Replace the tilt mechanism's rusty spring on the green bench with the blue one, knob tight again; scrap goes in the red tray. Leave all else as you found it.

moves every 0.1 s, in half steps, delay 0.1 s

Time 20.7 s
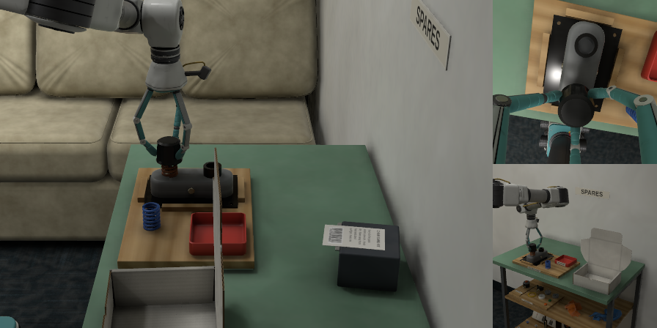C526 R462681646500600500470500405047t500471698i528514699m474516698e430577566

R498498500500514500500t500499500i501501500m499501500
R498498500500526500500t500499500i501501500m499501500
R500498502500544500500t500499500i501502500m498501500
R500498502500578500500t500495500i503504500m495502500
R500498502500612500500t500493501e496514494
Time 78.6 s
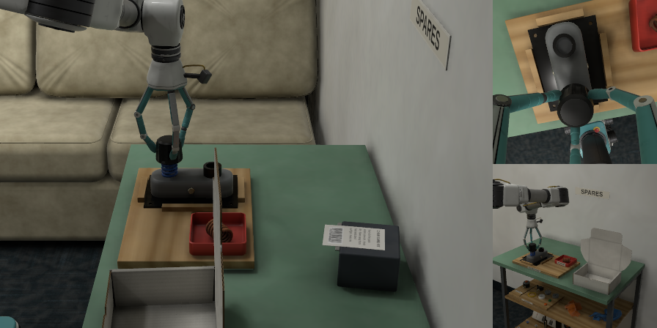C526 R462680646500600500430500429047t500470698i526515699m474516698e430577566

R498500500500642498500
R498500500500642498500e494518490
R498500500500642500500
R498500500500642500500
R498500500500642500500
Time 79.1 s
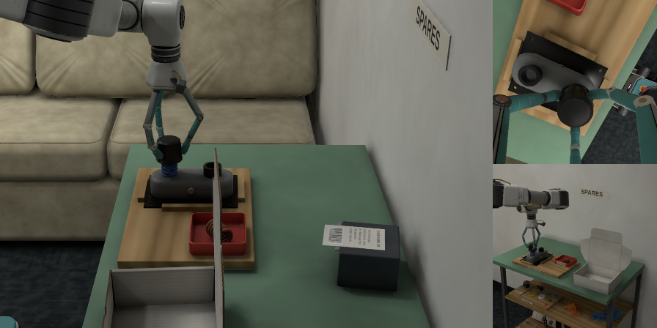C526 R462680646500600500402500517047t500470698i526515699m474516698e429580564

R498500500500642500500e492522490
R496500500500642500500
R496500500500642500500
R496500500500642500500i468484489
R496500500500642500500e492524494
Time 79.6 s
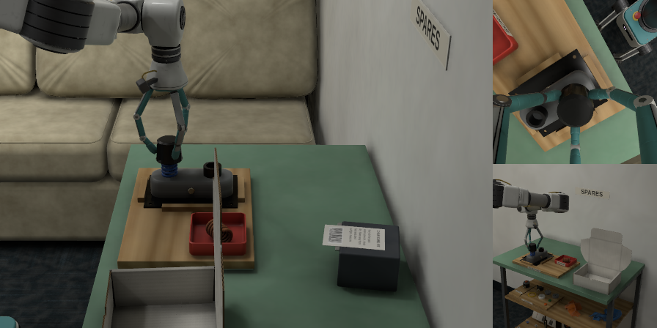C526 R462680645500600500460500592047t500470698i526515699m474516698e427585563

R496500500498642500500
R496500502498642500500
R496500502498642500500
R496500502500642500500e490528496
R496500502500642500500
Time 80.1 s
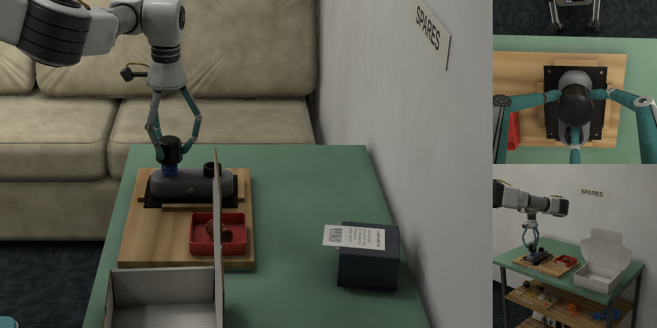C526 R462680645500600500555500584047t500471698i526516699m474516698e426590563

R496500502500642500500
R496500504500642500500e490530502
R496500504500642500500
R496500504500642500500
R496500504500642500500e488532504
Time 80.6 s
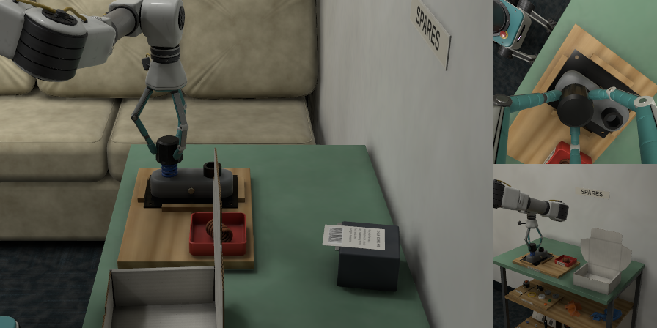C526 R462680646500600500600500500047t500471698i526516699m474516698e424596562

R498500504500642500500
R498500504500642500500
R498500504500642500500e486534506
R498500504500636500500
R498494504500598500500
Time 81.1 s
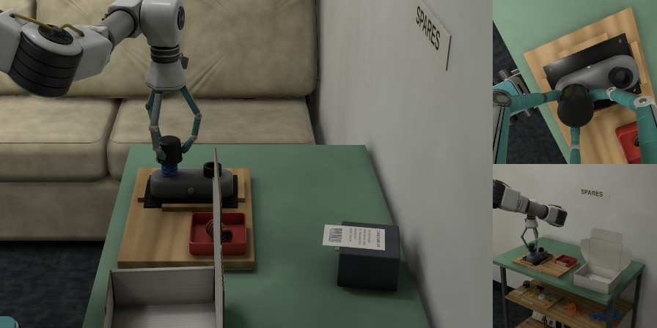C526 R462680646500600500555500417047t500471698i526516699m474516698e421603563

R498490502500556500500
hold
hold
hold
hold
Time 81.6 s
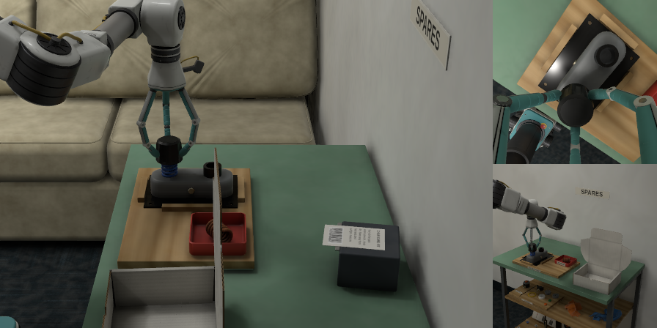C526 R462680646500600500515500401047t500471698i526516699m474516699e420606564

R498494504t500531490i456476480m543475480
R498498504t500526492i464481485m535479485
R498498504500498500500t500509498i487493497m512493497
R496498502500496500500t500499500i501500500m499500500
R498498502500492500500t500498500i501500500m499501500
R498498502500488500500t500498500i502500500m499501500
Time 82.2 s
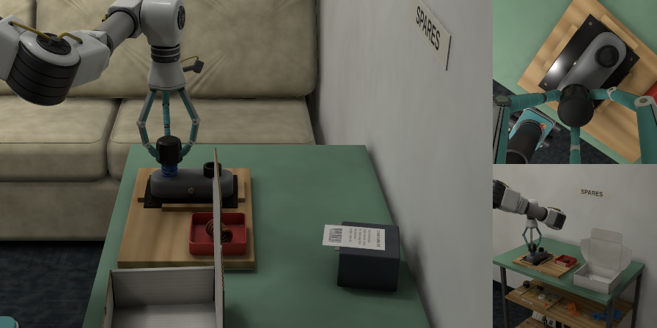C526 R462680646500600500516500401050t500470698i527517699m472517699e420606564

R498500502500474500500t500498500i502500500m499501500
R496500502500456500500t500495500i504502500m496502500
R496500500500422500500t500495500i505502500m495502500e510476492
R496498500500392500500t500496501
R498498500500368500500t500498501m498501501
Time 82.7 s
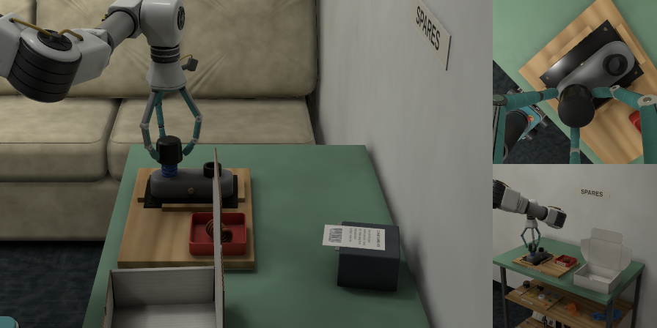C526 R461681646500600500544500410061t500464698i532519699m467519699e420605564

R496498500500358500500
R498498500500356500500t500499500e512466492
R498498498500354500500
R498496500500354500500
R498498500500354500500e514462498
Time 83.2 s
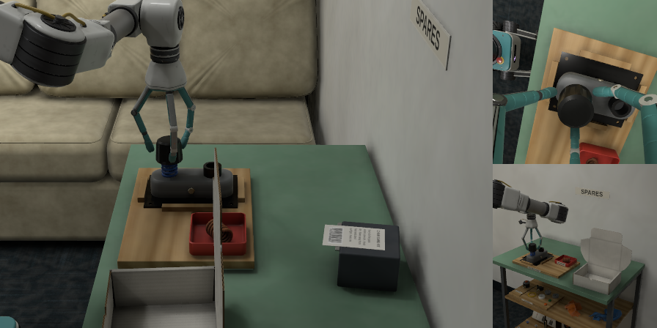C526 R461680646500600500599500487064t500462699i533519699m466520700e423598563

R498496502500354500500
R498498500500354500500
R498498500500354500500
R500498500500354500500
R500498502500354500500e510468502
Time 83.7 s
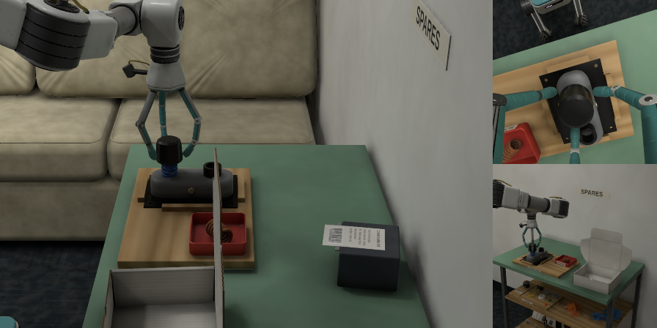C526 R461680645500600500563500578064t500462699i533519699m466520700e425591562

R500498502498354500500
R500496502500354500500
R498498502500354500500
R498498502500356500500
R498498502500354500500e506474502
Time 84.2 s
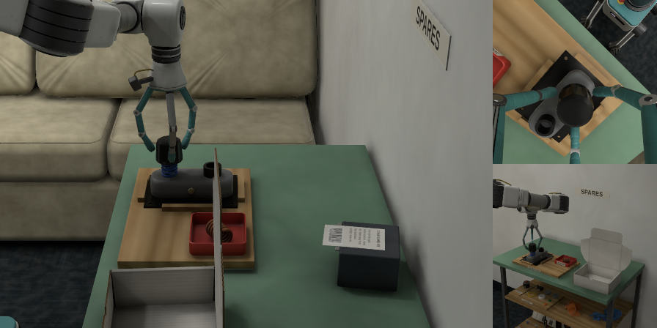C526 R462680645499600500467500594064t500462699i533519699m466520700e427586563

R500496502500354498500
R500496502500354500500
R498498502500354500500
R498498502500354500500e506478506
R498498504500354500500
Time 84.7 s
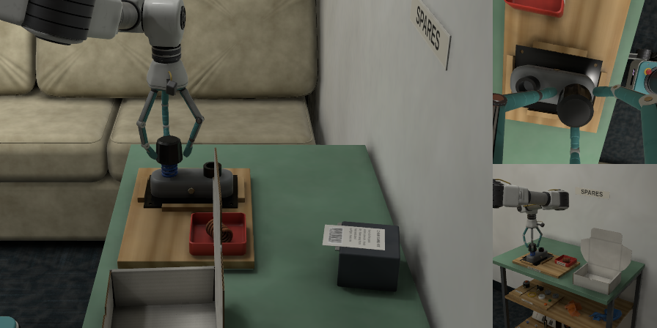C526 R462680645500600500402500522064t500462699i533519699m466520700e428581564

R498498504500354498500
R498498504500354498500
R496498502500358500500t500502501i498499501m503498500e504480504
R496498502500380500500t500508501i493496501m507496500
R498496502500408500500t500501500i499499500m502499500
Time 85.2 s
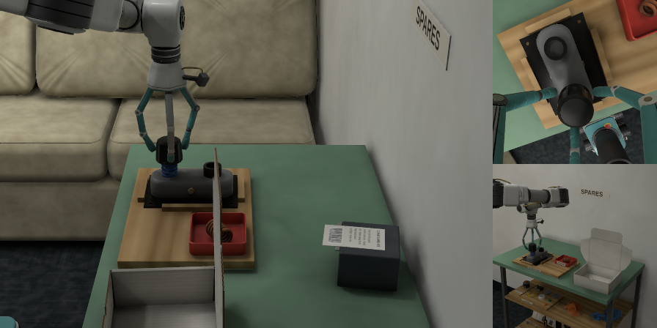C526 R462681646500600500429500429062t500463700i533519699m468519700e429577565

R496498502500442500500t500512497i486492496m515491496
R498498502500466500500t500525492i469482489m531482489
R498498502500488500500t500539486i453473479m547473478
R498498502500508500500t500538486i453472478m549473477
R498498502500550500500
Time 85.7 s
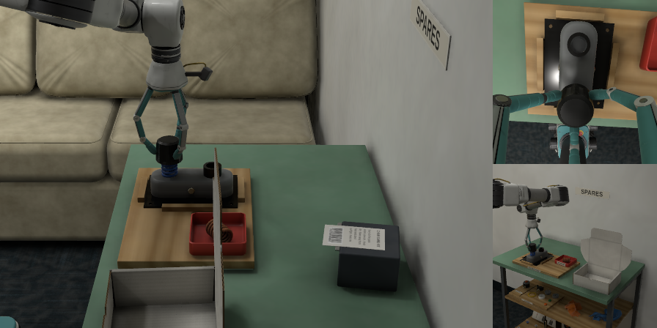C526 R462681646500600500458500409046t500471698i526516698m474515698e430576566

R498498502500594500500t500536487e496510492
R498498500500628498500
R498498500500644498500i452472477
R498498500500648498500e494520490
R498498500500648500500
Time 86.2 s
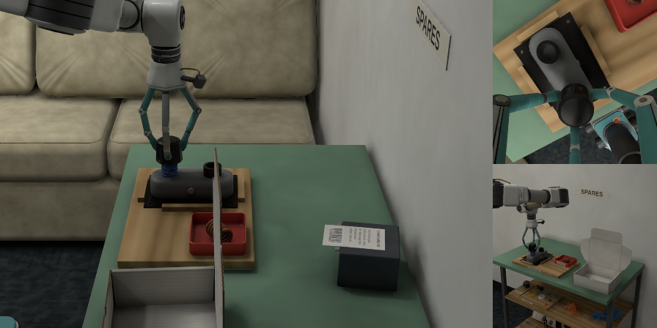C526 R462681646500600500409500458046t500471698i526515698m475515698e429578565

R498498500500648500500
R498498500500648500500e494520492
R496498500500650498500
R496498500500650498500
R496498500500650500500
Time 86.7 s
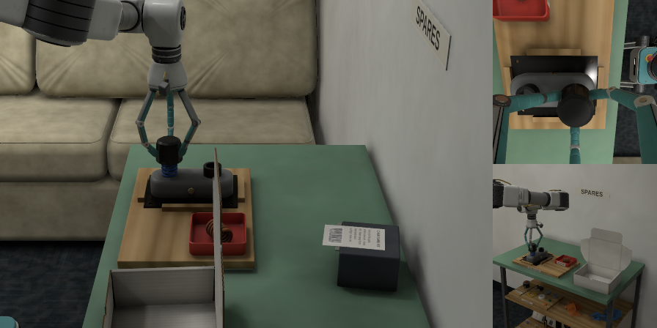C526 R462681646500600500418500557046t500471698i526515698m474515698e428582564

R496498500500648500500e494522496
R496498500498648500500
R496498502498648500500
R496498502498648500500
R494498502500650500500e492526498
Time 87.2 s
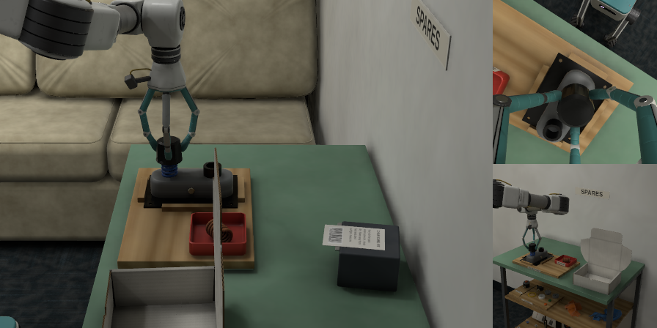C526 R462681645500600500507500600046t500471698i526515698m474515698e427587563

R496498502500648500500i452473477m548473477
R496498502500648500500
R496498504500648500500
R496498504500650500500e490530502
R496498504500650500500
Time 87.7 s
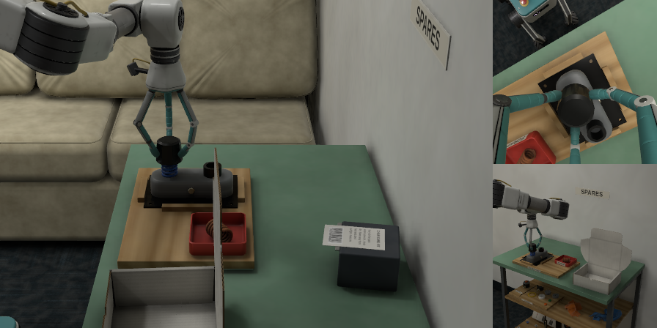C526 R462681645500600501589500545046t500472697i526515698m474515698e425593562

R498498504500650502500
R498498504500648502500e490530504
R498498504500648502500
R498498504500648500500
R498498504500648500500
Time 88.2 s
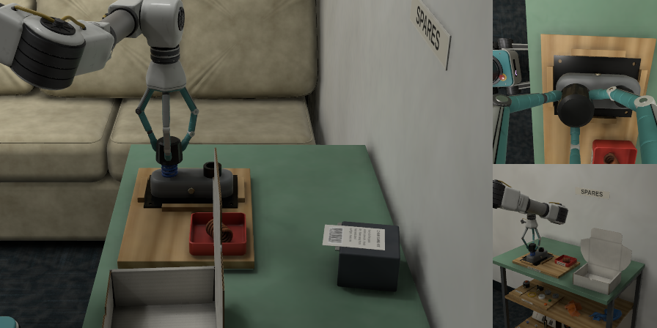C526 R461681646500600500584500446046t500472697i526516698m474515698e423599563

R498498504500648500500e484536506
R500498502500642500500
R500498502500604500500
hold
hold
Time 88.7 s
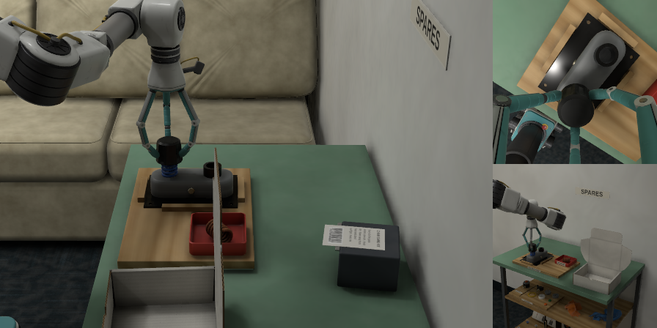C526 R462681646500600500508500400046t500472697i526515698m474515698e420606564

R498498502
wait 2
Rt500518496i474486492m526486492
R498498502502496500500t500499500i500500501m500500501
R498498502502494500500i501500500m499500500
R498498502500488500500t500499500i501500500m499501500
R498498502500474500500t500499500i501500500m499501500
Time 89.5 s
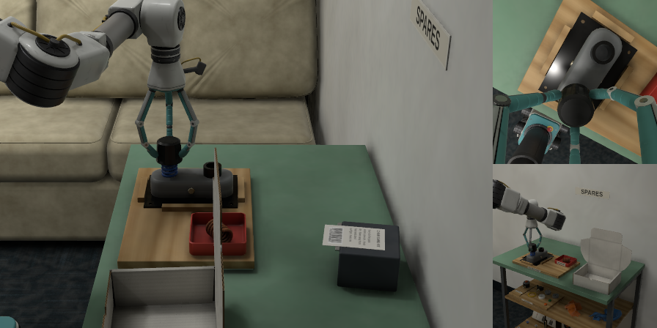C526 R462681646500600500505500400050t500470698i528517699m472516699e419607564

R498498502500456500500t500498500i502501500m499501500e508482494
R496498502500422500500t500494501i504502500m496503500
R496498500500390500500i505502500m495503500
R496498500500366500500t500496501i503501500m497502500
R498498500500356500500t500498501e514462490
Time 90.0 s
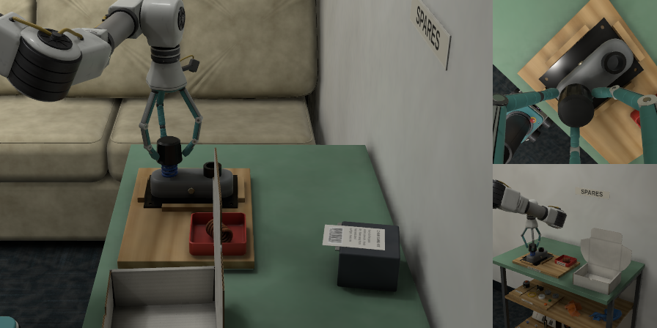C526 R461681646500600500541500409060t500464699i532519699m468519699e421604564

R496498500500352500500i500500501
R498498500500350500500
R498498500500350500500
R498498500500352500500e512464496
R498496500500352500500
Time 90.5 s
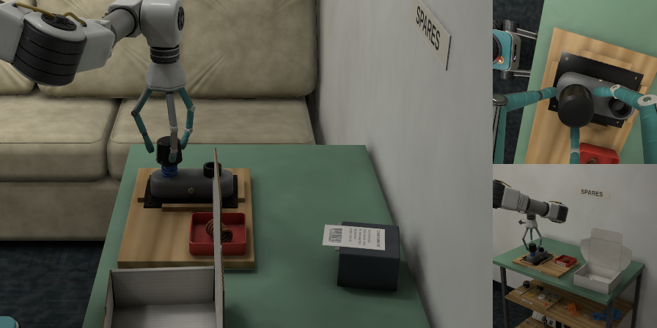C526 R461681646500600500599500488063t500462700i533519700m467519699e423597563

R498498500500352500500
R500498500500350500500
R498498500500350500500e512470504
R500498502500350500500
R500496502500352500500
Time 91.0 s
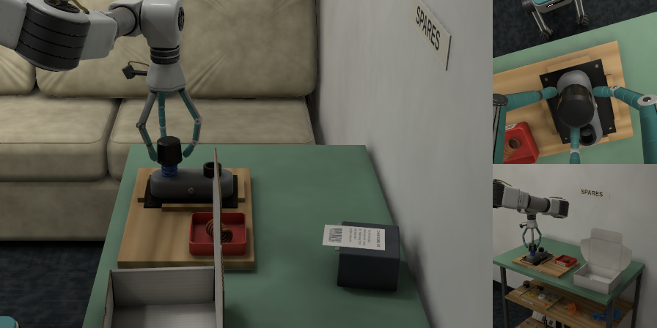C526 R462681645500600500561500579063t500462700i533519700m467519699e426591562

R500498502500352500500
R500498502498352500500e508472504
R498498502500352500500
R498498502500350500500
R498496502500350500500
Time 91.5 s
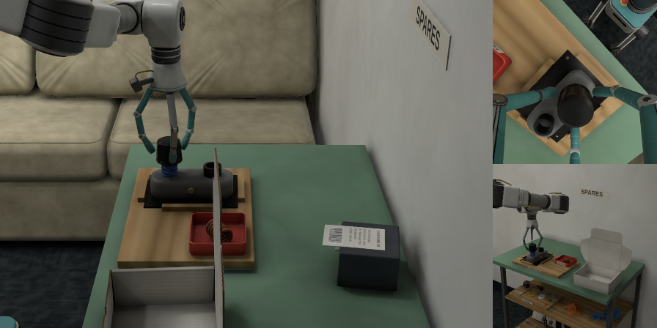C526 R462681645500600500463500593063t500462700i533519700m467519699e427585563

R498498502500350500500e506476504
R498496504500352500500
R500498504500352498500
R498498504500352498500e506476506
R498498502500350500500
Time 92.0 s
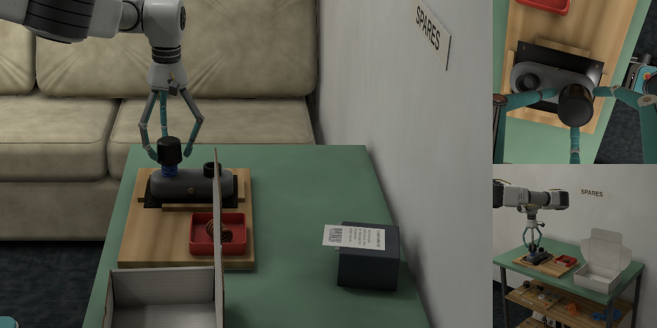C526 R462681646500600500401500515063t500462700i533519700m467519699e429580564

R498496502500350500500
R496498502500356500500t500503500i497498500m502499501
R498498502500378500500t500505500i492496500m507496501
R496498502500406500500t500505500i495497500m509495500
R496498502500440500500t500505500i495497500m505497500e502490502
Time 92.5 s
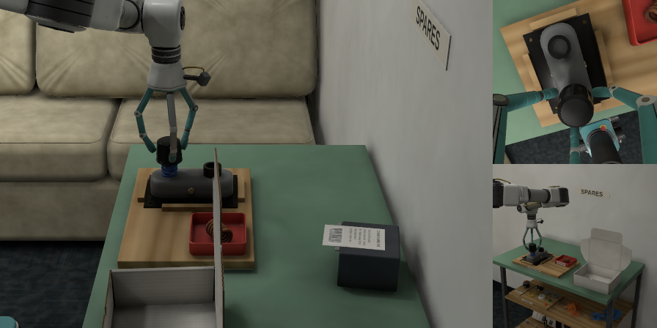C526 R462681646500600500434500425057t500465700i530517700m469518700e430577565

R498498504500466500500t500505500i500499500m500500499
R498498502500488498500t500508498i489493497m511494497
R498498502500508500500t500522493i470482489m530483489
R498498500500550500500t500534487i454472479m546474479
R500498500500594500500t500535487i454472478m547474478
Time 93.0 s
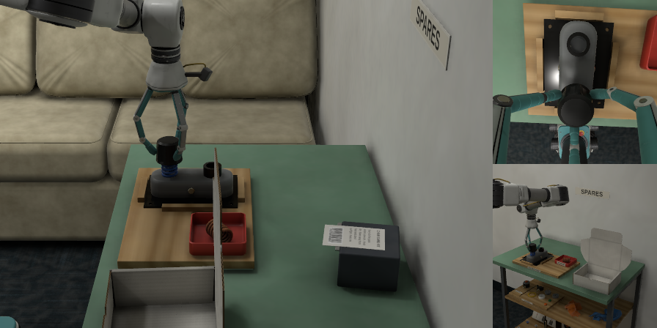C526 R462681646500600500456500410048t500470699i527517699m473515699e430575566

R500498500500628500500t500534488i454474479m545475480e496514492
R500498500500644500500m545474479
R498498500500648500500
R498498500500650500500
R498498500500648498500e494522492
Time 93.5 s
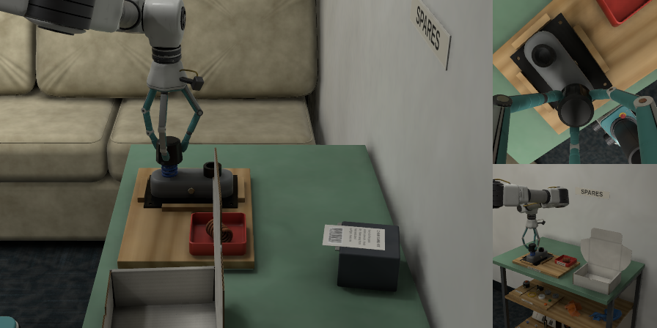C526 R462681646499600500405500469046t500472698i526516699m474515699e429578565

R496498500500648498500
R496498500500648498500
R496498500500650500500e494522494
R496498500500650500500
R496498500500648500500
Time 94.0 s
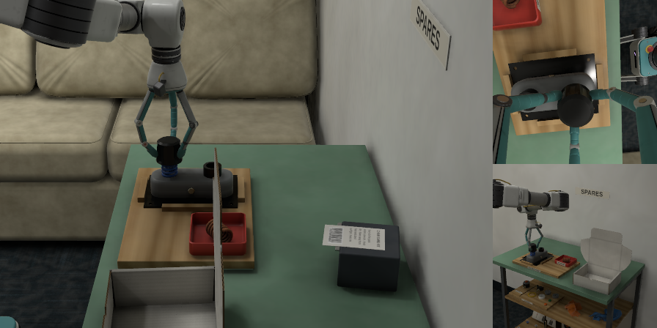C526 R462681645500600500425500566046t500472698i526516699m474514699e428583564

R496498502498648500500m546475479
R494498502498648500500e492524496
R496498502498648500500
R494498502500648500500t500533489i454474479m545475480
R496498502500650500500e492526498
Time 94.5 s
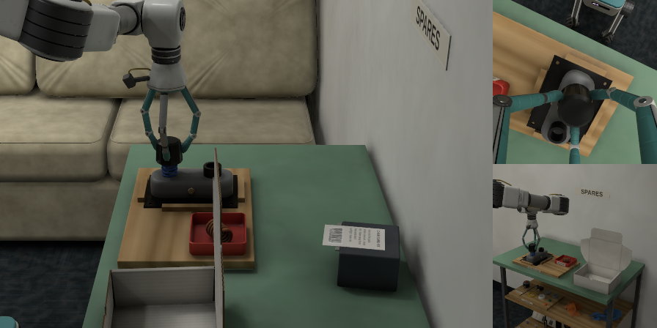C526 R462681645500600500518500598046t500472698i526516699m474515699e427588563

R496498504500650500500
R496498504498650500500
R496498504498648500500t500532489i455475480m545476480
R496498504500648500500e490530502
R498498504500648500500
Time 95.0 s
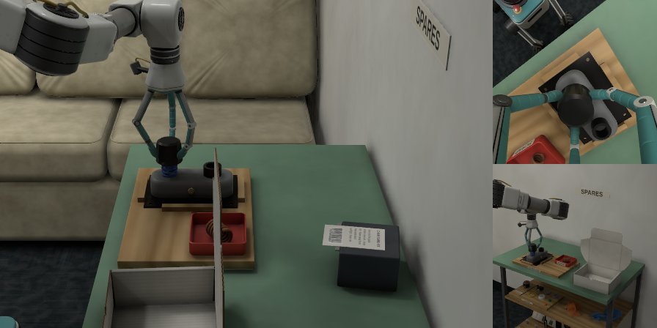C526 R461681645500600500594500534046t500472698i526517699m474515699e425594562

R498498504500648500500
R498498504500650500500e488532504
R500498504500650500500
R500498504500650500500
R500498502500648500500e484536504
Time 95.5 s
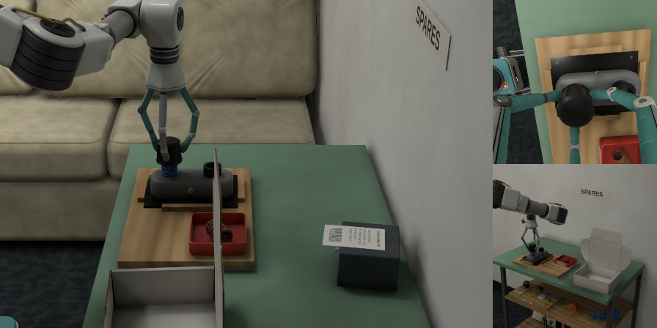C526 R461681646500600500577500437046t500472698i526517699m474515699e422600563

R500498502500640500500
R500498502502602500500
R498498502502558500500
hold
R498498502500506500500
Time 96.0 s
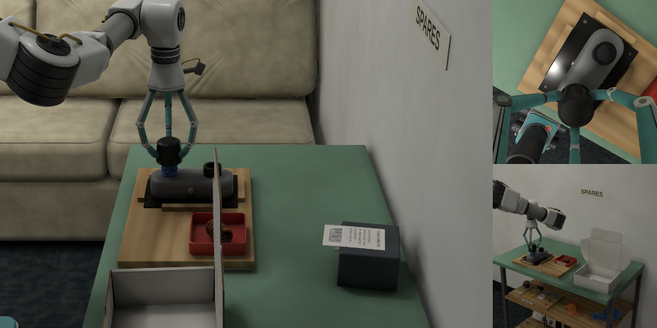C526 R462681646500600500505500400046t500472698i526517699m474515699e419607564

hold
hold
R498498502500498500500t500516496i476487493m524487493
R498498502502496500500t500499500i500500501m500500501
R498498502502492500500i501500500m499500500
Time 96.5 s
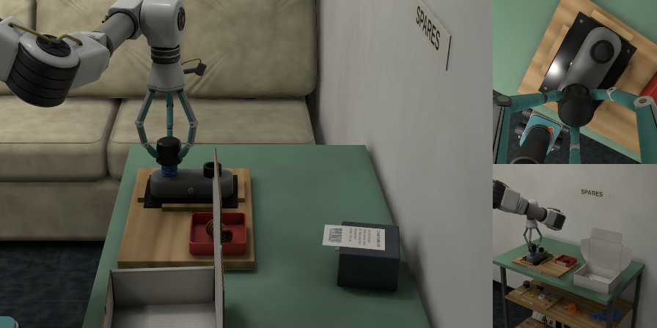C526 R462681646500600500502500400047t500472698i526517699m474515699e419607565

R498498500502488500500t500499500i501500500m499501500
R498500500500474500500t500499500i501500500
R498500502500456500500t500498500i502501500m499502500e506484494
R496498502500422500500t500494501i505502500m496504500
R496498502500390500500t500493501i506501500m495504500
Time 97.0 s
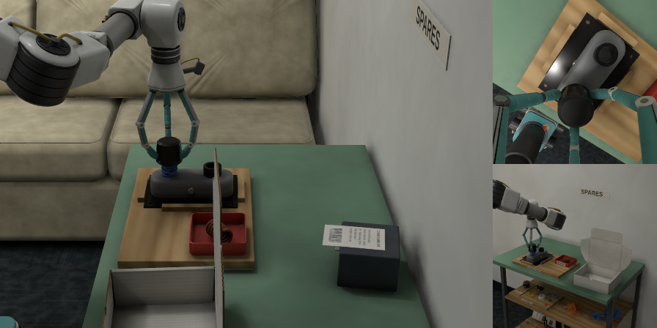C526 R462681646500600500515500401053t500468698i529519700m471516699e420606564

R496498500500366500500i503500500m496502500e514464492
R498498500500354500500m499500500
R498498500500352500500
R498498500500350500500e514464494
R496498500500352500500
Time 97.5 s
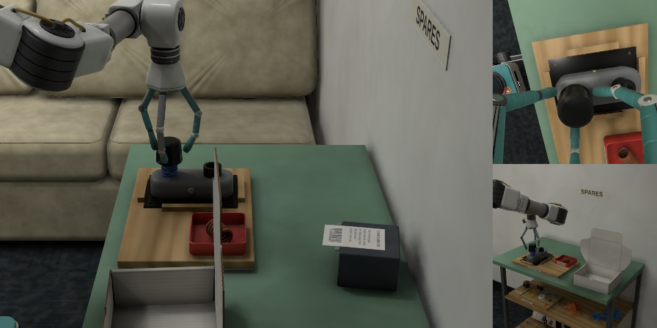C526 R461681646500600500585500448064t500462699i533519699m467519699e422599563

R498496500500350500500
R498496500500350500500e512466498
R498498500500350500500
R500498500500352500500
R498498500500352500500e510470500
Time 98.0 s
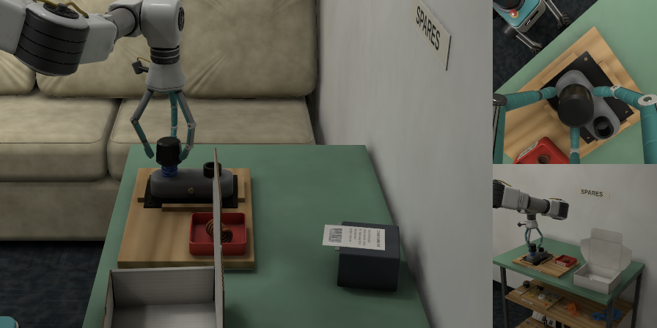C526 R461681645500600500588500547064t500462699i533519699m467519699e425593563

R500496502500352500500
R498498502500350500500
R500498502500350500500e508472504
R500498502500350500500
R500496502500350500500
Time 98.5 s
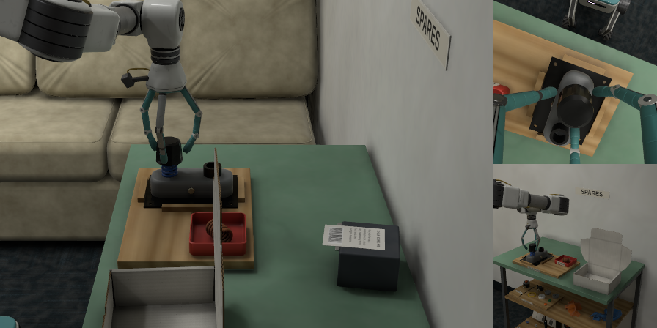C526 R461681645500600500504500600064t500462699i533519699m467519699e427587563

R498498502500350500500
R500498502500350500500e508474506
R498498502500352500500
R498498504500352498500
R498498504500352498500
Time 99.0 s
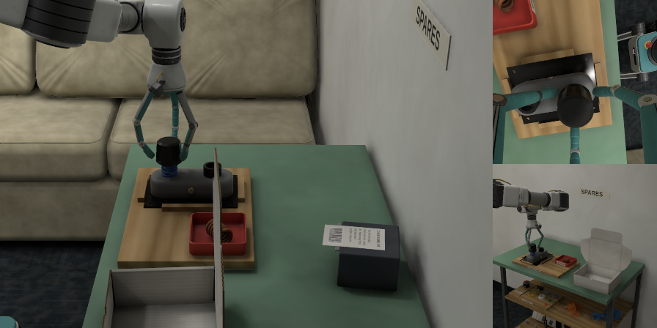C526 R462681645499600500416499554064t500462699i533519699m467519699e428582564

R498498504500350500500e506480508
R498496502500350500500
R498496504500350500500
R496498502500354500500t500502500i498499500m502499500e504480504
R496498502500378498500t500508500i493496500m507496500
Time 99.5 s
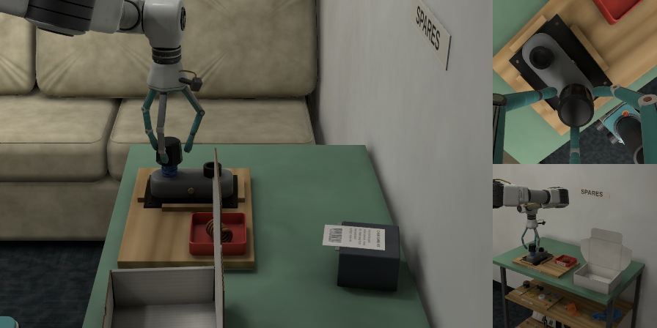C526 R462681646500600500411500455064t500462699i533519699m467519699e429578565

R498498502500406500500t500503500i496497500m504498500
R496498502500440500500t500516497i480488495m520488495
R498498502500466500500t500503500i500499500m499500500
R498498502500488500500i497497499m503499500
R498498502500508500500t500516496i478486493m522488494
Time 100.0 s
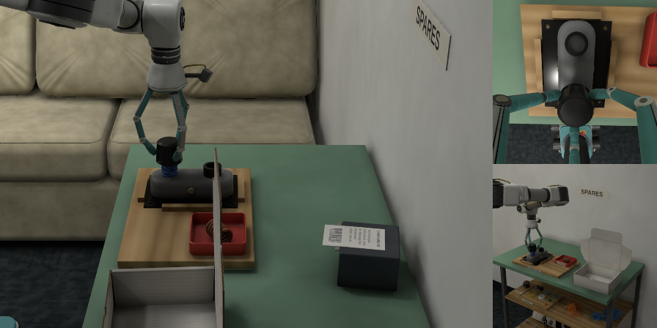C526 R462681646500600500456500410050t500469699i527517699m473515699e430575566

R498498502500550500500t500531489i460476483m541477483
R500498502500594500500t500539485i451471476m549473476e498512498
R500498500500628500500t500537486i451473477m547473477
R500498500500644500500t500535487m546472478
R498498498500648498500e496520494
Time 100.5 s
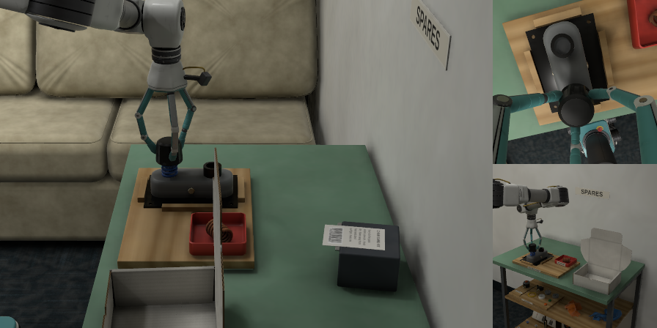C526 R462681646500600500425500433046t500472698i527516699m475516699e430577566

R498498498500648498500i452473478
R496498500500648498500
R496498500500648500500e494520492
R496498500500650500500
R496498500498650500500
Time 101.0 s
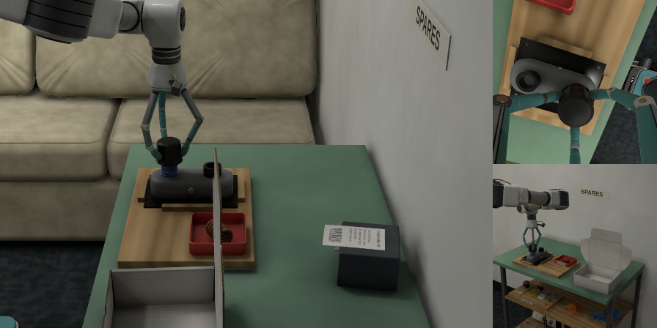C526 R462681646500600500404500530046t500472698i526516699m474515699e429581564

R496498500498650500500e494522496
R496498500498648500500
R496498500500648500500
R494498502500648498500e492524494
R494498502498648500500m547474478
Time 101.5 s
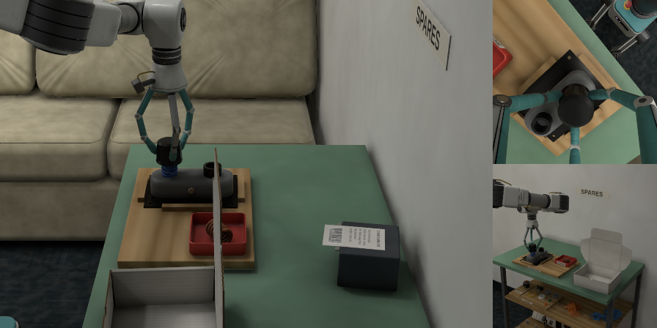C526 R462681645499600500477500597046t500472698i526516699m474515699e427586563

R494498502498648500500
R496498504498650500500
R496498504500650500500e492528500
R496498504500650500500
R496498504500648500500
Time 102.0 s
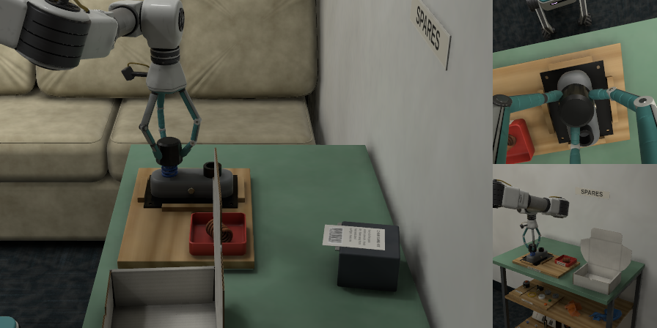C526 R462681645500600500572500569046t500472698i526516699m474515699e425591562

R498498504500648502500e490530502
R498498504500648502500m548473477
R498498504500648502500
R498498504500648500500e488532504
R498498504500650500500
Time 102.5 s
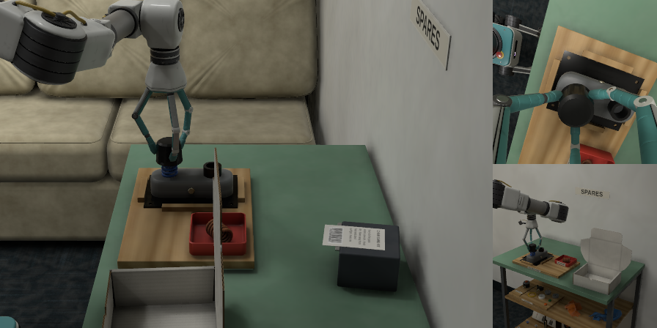C526 R461681645500600500597500474046t500472698i526516699m475516699e423598563

R500498504500650500500
R500498504500650500500e486534506
R500498502500640500500
R500498502500602500500t500535488i451474477m547473477
R500498502502558500500
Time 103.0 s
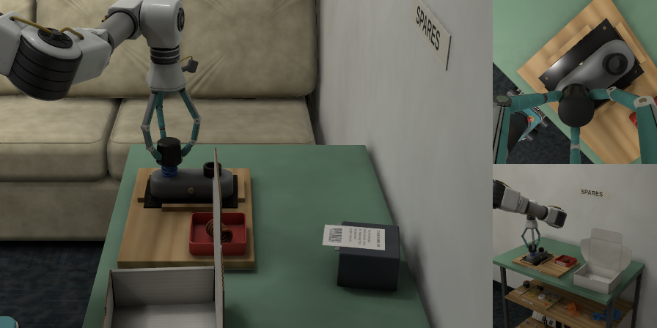C526 R461681646500600500527500404046t500472698i526516699m475516699e421604564

hold
Rt500534488i452474478
hold
R498498502500500500500
Rt500518495i475486492m525486492
